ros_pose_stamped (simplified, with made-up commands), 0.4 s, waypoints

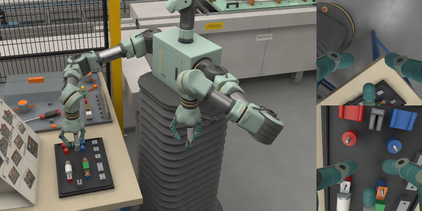R 545 -77 939, 3 0 -100, -77 64 -2, 39, tips 0 -27 147, 24 14 146, -24 14 146. L 300 370 1159, 0 0 -100, 50 87 0, 47, tips 0 32 146, 27 -16 146, -27 -16 147. Base. Camera 1025 1187 2027, -49 -67 -56, -82 57 3
right_pose: {position: {x: 0.5446, y: -0.0765, z: 0.9390}, orientation: {x: -0.423, y: 0.906, z: -0.007, w: 0.012}}
right_gripper: {position: 0.0392}
right_thumb: {thumb_x: 0.0000, thumb_y: -0.0268, thumb_z: 0.1468}
right_index: {index_x: 0.0240, index_y: 0.0140, index_z: 0.1465}
right_middle: {middle_x: -0.0243, middle_y: 0.0143, middle_z: 0.1462}
left_pose: {position: {x: 0.3003, y: 0.3700, z: 1.1593}, orientation: {x: -0.258, y: -0.966, z: 0.001, w: 0.000}}
left_gripper: {position: 0.0469}
left_thumb: {thumb_x: 0.0000, thumb_y: 0.0315, thumb_z: 0.1462}
left_index: {index_x: 0.0272, index_y: -0.0157, index_z: 0.1463}
left_middle: {middle_x: -0.0271, middle_y: -0.0161, middle_z: 0.1470}
base: {forward: 0.0000, left: 0.0000, turn_left: 0.000}

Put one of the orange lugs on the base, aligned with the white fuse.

right_pose: {position: {x: 0.4555, y: -0.1982, z: 0.9372}, orientation: {x: -0.161, y: 0.987, z: -0.003, w: 0.007}}
right_gripper: {position: 0.0297}
right_thumb: {thumb_x: 0.0000, thumb_y: -0.0236, thumb_z: 0.1468}
right_index: {index_x: 0.0207, index_y: 0.0118, index_z: 0.1465}
right_middle: {middle_x: -0.0203, middle_y: 0.0121, middle_z: 0.1462}
left_pose: {position: {x: 0.3002, y: 0.3710, z: 1.1588}, orientation: {x: -0.258, y: -0.966, z: 0.001, w: 0.001}}
left_gripper: {position: 0.0471}
left_thumb: {thumb_x: 0.0000, thumb_y: 0.0316, thumb_z: 0.1462}
left_index: {index_x: 0.0278, index_y: -0.0161, index_z: 0.1470}
left_middle: {middle_x: -0.0274, middle_y: -0.0162, middle_z: 0.1471}
base: {forward: 0.0001, left: 0.0001, turn_left: -0.001}
